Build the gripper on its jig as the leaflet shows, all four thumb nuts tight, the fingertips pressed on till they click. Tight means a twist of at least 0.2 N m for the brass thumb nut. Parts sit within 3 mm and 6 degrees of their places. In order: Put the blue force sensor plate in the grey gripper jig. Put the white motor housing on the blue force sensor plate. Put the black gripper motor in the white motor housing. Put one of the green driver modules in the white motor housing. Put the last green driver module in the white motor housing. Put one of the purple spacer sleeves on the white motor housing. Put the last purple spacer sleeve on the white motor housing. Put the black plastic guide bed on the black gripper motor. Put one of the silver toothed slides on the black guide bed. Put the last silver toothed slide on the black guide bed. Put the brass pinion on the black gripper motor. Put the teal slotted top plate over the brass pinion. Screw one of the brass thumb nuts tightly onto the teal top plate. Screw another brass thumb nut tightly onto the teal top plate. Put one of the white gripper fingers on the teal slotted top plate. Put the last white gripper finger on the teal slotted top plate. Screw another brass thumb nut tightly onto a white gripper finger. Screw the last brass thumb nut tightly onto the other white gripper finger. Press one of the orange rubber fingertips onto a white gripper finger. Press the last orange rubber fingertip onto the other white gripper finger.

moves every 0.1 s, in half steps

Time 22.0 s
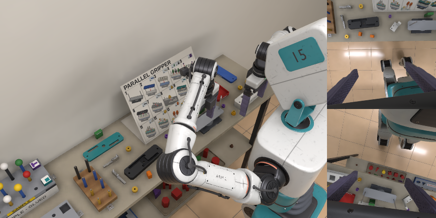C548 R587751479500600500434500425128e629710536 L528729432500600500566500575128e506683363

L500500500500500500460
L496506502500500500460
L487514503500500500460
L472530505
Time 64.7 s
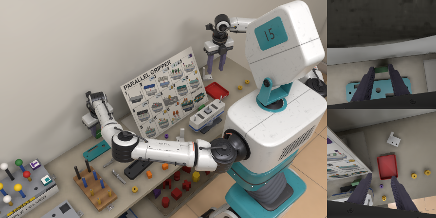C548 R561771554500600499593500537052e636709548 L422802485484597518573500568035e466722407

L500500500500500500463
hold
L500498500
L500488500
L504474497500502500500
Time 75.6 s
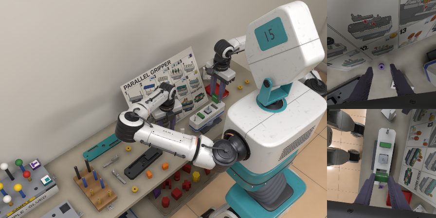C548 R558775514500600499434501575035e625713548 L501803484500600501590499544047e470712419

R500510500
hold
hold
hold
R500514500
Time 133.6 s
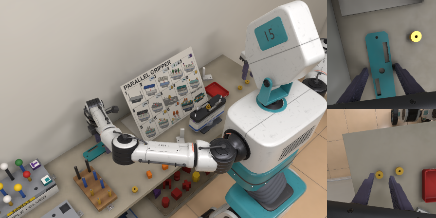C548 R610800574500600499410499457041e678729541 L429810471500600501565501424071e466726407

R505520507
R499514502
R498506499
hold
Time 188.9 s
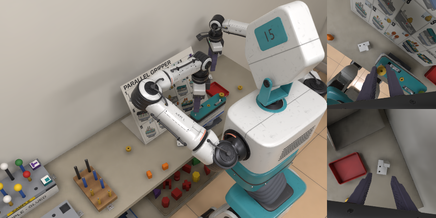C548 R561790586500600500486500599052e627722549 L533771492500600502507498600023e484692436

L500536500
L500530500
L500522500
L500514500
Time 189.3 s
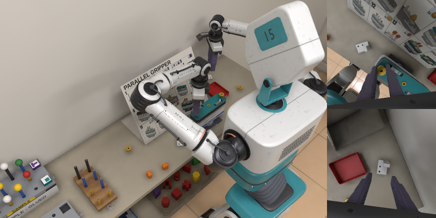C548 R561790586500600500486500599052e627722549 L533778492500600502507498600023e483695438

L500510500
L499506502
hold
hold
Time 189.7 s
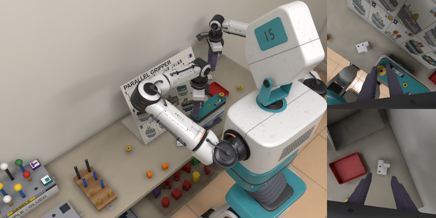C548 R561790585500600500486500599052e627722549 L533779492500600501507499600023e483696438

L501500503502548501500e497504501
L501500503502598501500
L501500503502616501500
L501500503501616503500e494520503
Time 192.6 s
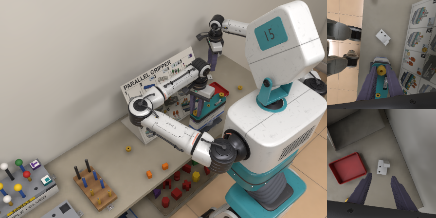C548 R561790585500600500486500599052e627722549 L533779492500600501416499555023e478718441

L499498502502500501508
hold
hold
L500500500500472500500e501488498
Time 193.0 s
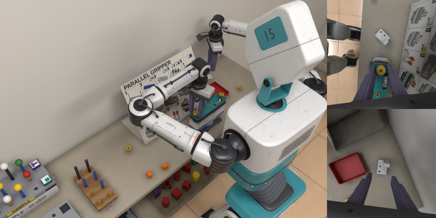C548 R561790586500600500486500599052e627722549 L533778493500600502415499553031e478718441

L501502498500426500500
L501500498498394499500
L501500498499384497500
L500500500501382498500e500484496
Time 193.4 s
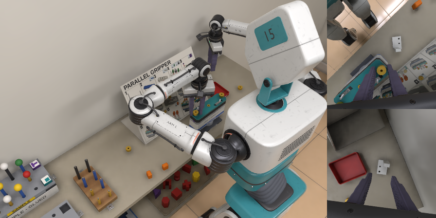C548 R561790586500600500486500599052e627722549 L533779492500600501403500478031e478716441

L500500500498382499500
L502498501498382499500
L500500500500382500500e504484500
L500500500500384500500
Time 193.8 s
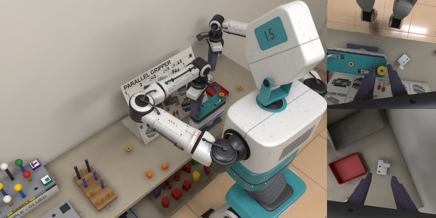C548 R561790586500600500486500599052e627722549 L533778492500600501456501410031e478713441

L500500500500384500500e502482496
L500500500500382500500
L501500498500382500500e502482496
L500500500501382498500
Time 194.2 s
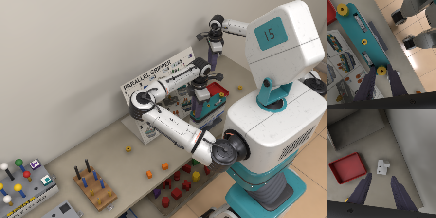C548 R561790586500600500486500599052e627722549 L533778492500600501542501409031e479709440

L500500500501384498500e505480496
L500500500498384499500
L500498500498382499500
L500500500500382500500e505478496
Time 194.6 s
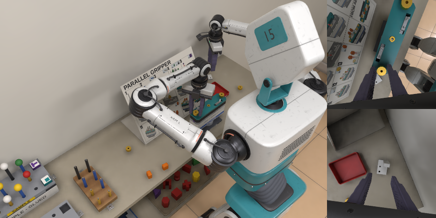C548 R561790586500600500486500599052e627722549 L533778492500600501597500475031e480705440

L500500500500382500500
L500500500500382500500
L500500500501384498500e507478495
L500500500501384498500
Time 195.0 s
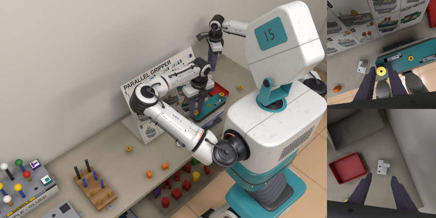C548 R561790586500600500486500599052e627722549 L533778492500600501581500559031e481700439

L500500500500382500500
L500500500500382500500e511472497
L500498500501384498500
L500500500501384498500
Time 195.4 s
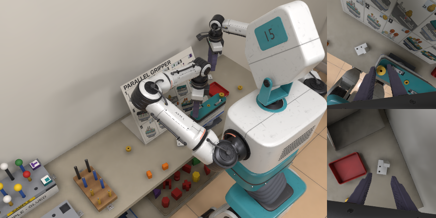C548 R561790586500600500486500599052e627722549 L533778492500600501506499600031e484695438

L500500500500382500500e514472496
L500500500500408500500
R500500500 L500500500500456500500
hold
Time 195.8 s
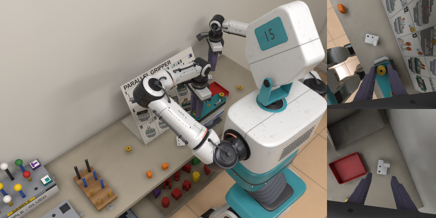C548 R561790586500600500486500599052e627722549 L533779492500600501454499589031e486691438

hold
hold
L502500501501500498469
hold
L500500500500500500500
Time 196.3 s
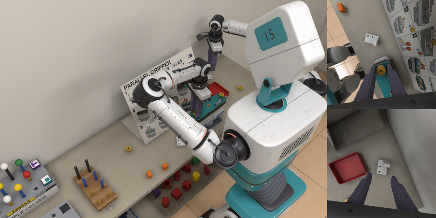C548 R561790586500600500486500599052e627722549 L533779492500600501454500589023e486691438

hold
hold
hold
L499500502500528500500
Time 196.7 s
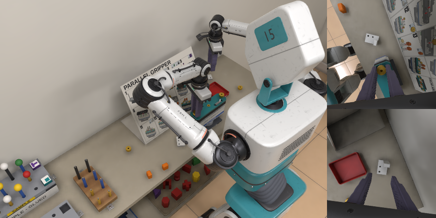C548 R561790585500600500486500599052e627722549 L533779492500600501457500590023e486691438

L499500502500574500500
L499500502500606500500e489520503
L499500502502616501500
L499500502502618501500
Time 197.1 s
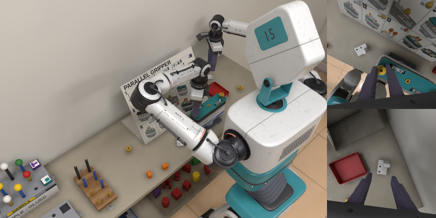C548 R561790585500600500486500599052e627722549 L533779492500600501532499595023e483695438

L499498502500618500500e491524504
L499498502500618500500
L499498502502618501500
L499498502502618501500e494520503
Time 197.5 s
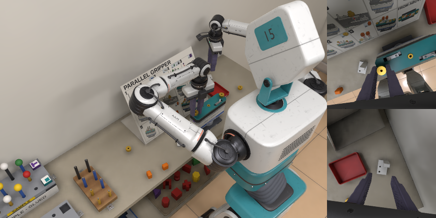C548 R561790586500600500486500599052e627722549 L533779492500600500594500535023e481701439

L499498502502618501500
L501498503502618501500
L501498503502616501500e496516503
L501498503502616501500
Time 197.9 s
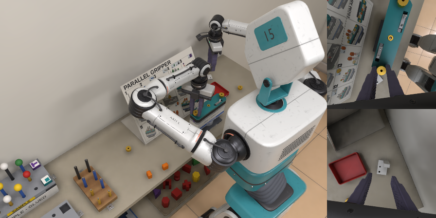C548 R561790585500600500486500599052e627722549 L533779492500600500586500450023e480705440

L501498503502618501500
L501498503502618501500e496516503
L501498503502618501500
L501498503502618501500e497512501
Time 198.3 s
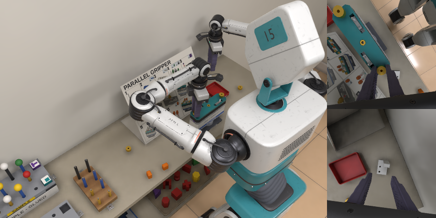C548 R561790586500600500486500599052e627722549 L533779492500600500515500401023e479710440

L502498501502618501500
L502498501502618501500
L502498501500618500500e496512500
L502498501500618500500
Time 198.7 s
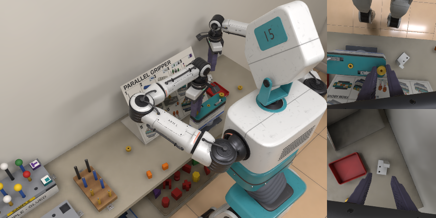C548 R561790586500600500486500599052e627722549 L533779492500600500433500426023e478713441

L502498501500618500500
L502498501500618500500e497514501
L500498500500618500500
L500498500500616500500e498506499
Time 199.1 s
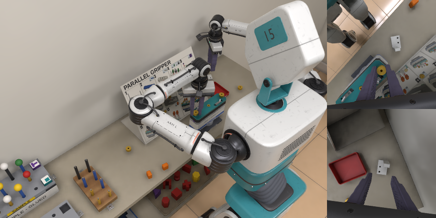C548 R561790586500600500486500599052e627722549 L533779492500600501400500505023e478716441

L500498500500616500500
L500498500500592500500
L500498500500544500500
hold
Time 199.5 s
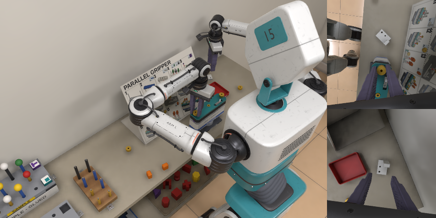C548 R561790586500600500486500599052e627722549 L533779492500600501416500554023e478718442

hold
L500498500500500500500
hold
L500498500500500500510
L500498500500500500508
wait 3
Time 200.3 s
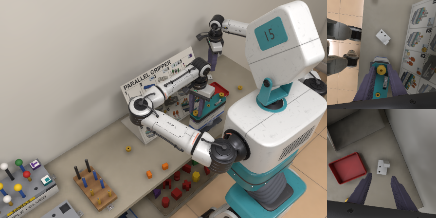C548 R561790586500600500486500599052e627722549 L533778492500600501416499554031e478718442

hold
L500500500500474500500
L500500500500428500500
L500500500500394500500e501486498
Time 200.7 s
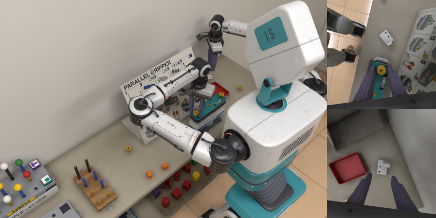C548 R561790586500600500486500599052e627722549 L533778492500600501405500532031e478718442

L500502500500384500500
L500502500500382500500
L500500500500382500500e500482496
L500500500501382498500
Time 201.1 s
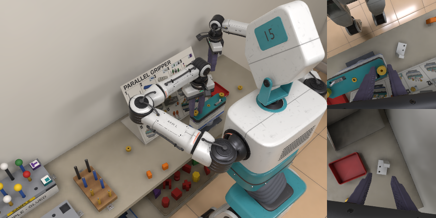C548 R561790586500600500486500599052e627722549 L533779492500600501415500447031e478714441

L500500500501382498500
L500500500500384500500e503486499
L500500500500384500500
L500500500500382500500e504480497
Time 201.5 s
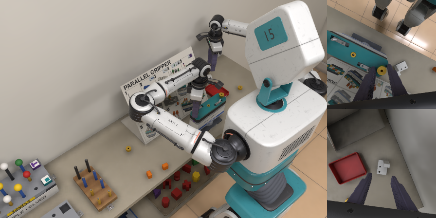C548 R561790586500600500486500599052e627722549 L533779492500600501487501401031e479711441

L500500500498382499500
L500500500498382499500
L500500500500382500500e504482497
L500500500500384500500
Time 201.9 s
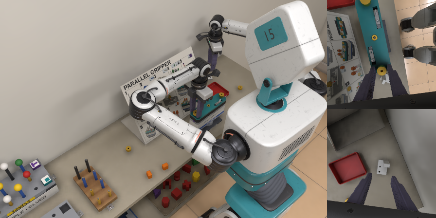C548 R561790586500600500486500599052e627722549 L533779492500600501569501428031e479708440

L500498500501384498500e505478496
L500500500501382498500
L500500500500382500500
L500500500500382500500e508478497
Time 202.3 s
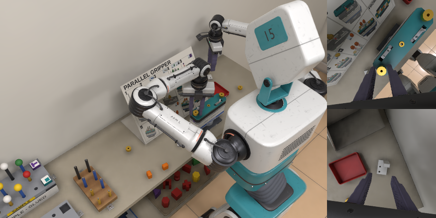C548 R561790586500600500486500599052e627722549 L533779492500600501600500508031e480703439

L500498500500382500500
L501500498501384498500
L500500500501384498500e509476496
L500500500500382500500
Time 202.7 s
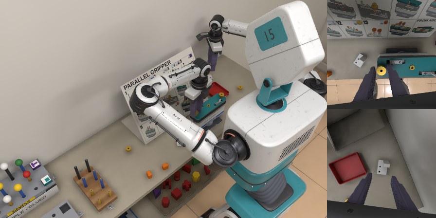C548 R561790586500600500486500599052e627722549 L533779492500600501548499588031e483697439

L500500500500382500500
L500500500501384498500e512472495
L499498502501384498500
L500500500501408498500
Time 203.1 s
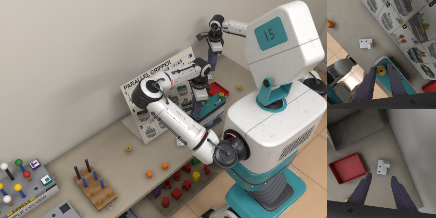C548 R561790586500600500486500599052e627722549 L533779492500600501473499596031e485692438

L500500500500456500500
L500500500500490500500
hold
hold
L501500498500500500469
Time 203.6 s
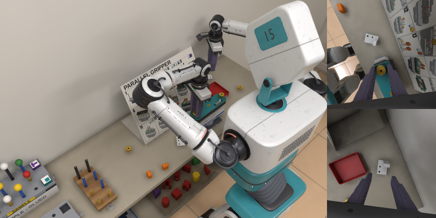C548 R561790586500600500486500599052e627722549 L533779492500600501455499589031e485691438

hold
hold
hold
hold
hold
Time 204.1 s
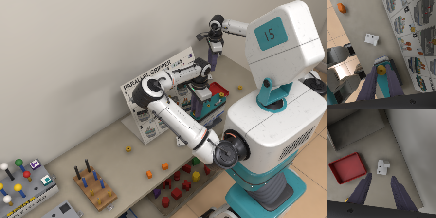C548 R561790586500600500486500599052e627722549 L533779492500600501455499589023e485691438

L499500502500526500500
L499500502500574500500
L499500502500606500500e489522503
L499500502500616500500
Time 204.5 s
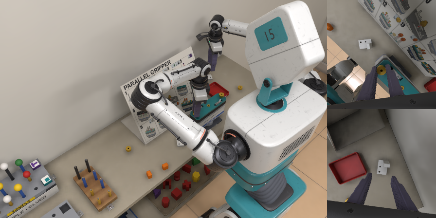C548 R561790585500600500486500599052e627722549 L533779492500600501500499600023e484695438

L499500502500618500500
L499500502499618502500e491522504
L499500502499616502500
L499500502500616500500
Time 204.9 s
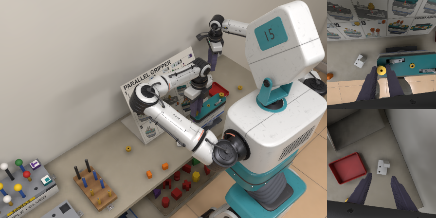C548 R561790585500600500486500599052e627722549 L533779492500600500577500563023e481700439

L499500502500618500500e495518504
L499500502502618501500
L501500503502618501500
L501500503502618501500e495518502
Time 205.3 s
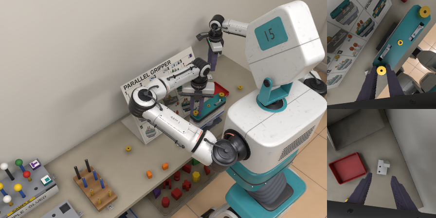C548 R561790586500600500486500599052e627722549 L533779492500600500598500480023e480705440

L501500503502618501500
L501500503502616501500
L501498503502616501500e498516504
L501498503502618501500
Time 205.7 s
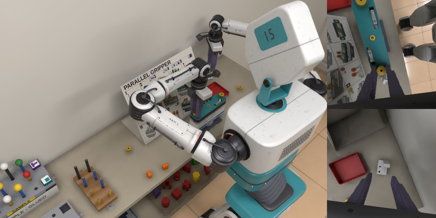C548 R561790586500600500486500599052e627722549 L533779492500600500547500412023e479709440

L501498503502618501500e498514504
L502498501502618501500
L502498501502618501500
L502498501502618501500e499510502
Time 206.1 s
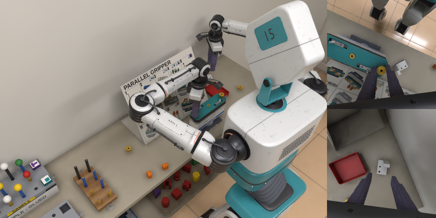C548 R561790586500600500486500599052e627722549 L533779492500600500451500413023e478713441

L502498501500618500500
L502498501500618500500
L502498501500618500500e497514501
L500498500500618500500
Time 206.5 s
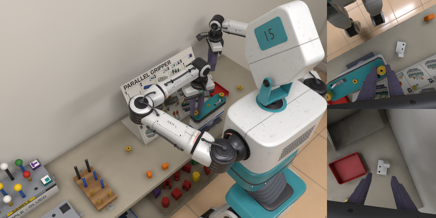C548 R561790586500600500486500599052e627722549 L533779492500600501404500472023e478716441

L500498500500616500500e498506499
L500498500500616500500
L500498500500592500500
L500498500500544500500
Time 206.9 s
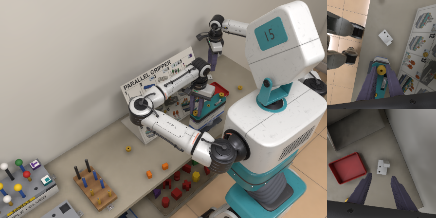C548 R561790586500600500486500599052e627722549 L533779492500600501414500550023e478718442

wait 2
L500498500500500500500
hold
L500498500500500500510
L500498500500500500508
hold
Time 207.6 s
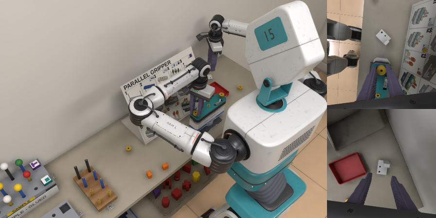C548 R561790586500600500486500599052e627722549 L533779492500600501416500554031e478718442

hold
L500500500500474500500
L500502500500426500500
L500502500500394500500e501486498
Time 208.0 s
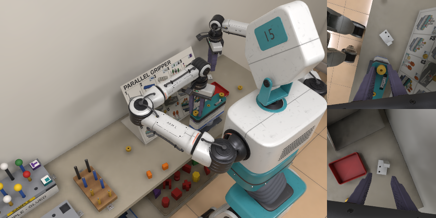C548 R561790586500600500486500599052e627722549 L533779492500600501405500531031e478718442

L500502500500384500500
L500502500500382500500
L500502500500382500500e498486495
L500500500501384498500
